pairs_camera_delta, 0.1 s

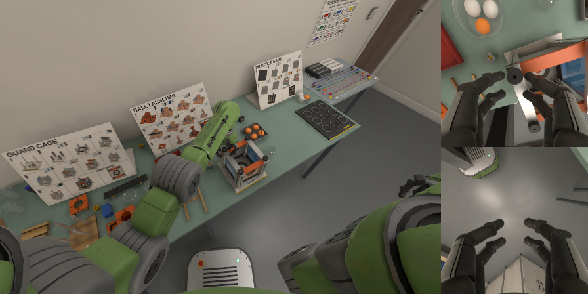R 600 178 534, 1 58 81, 31 -77 55, 32, tips 18 -24 146, 18 24 147, -18 24 147, -18 -24 147. L 23 22 814, 0 58 81, 99 -14 10, 31, tips 18 24 147, 18 -24 146, -18 -23 146, -18 23 146. Base. Camera 846, 0 -58 -81

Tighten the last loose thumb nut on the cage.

R: position x=+0 y=+0 z=+0 grip=+1 thumb thumb_x=+0 thumb_y=+0 thumb_z=+0 index index_x=+0 index_y=+0 index_z=+0 middle middle_x=+0 middle_y=+0 middle_z=+0 ring ring_x=+0 ring_y=+0 ring_z=+0 | L: position x=+0 y=+0 z=+0 rotation rx=+0.0 ry=+0.1 rz=+0.1 grip=+1 thumb thumb_x=+0 thumb_y=+0 thumb_z=+0 index index_x=+0 index_y=+0 index_z=+0 middle middle_x=+0 middle_y=+0 middle_z=+0 ring ring_x=+0 ring_y=+0 ring_z=+0 | base forward=+0 left=+0 turn_left=+0.0
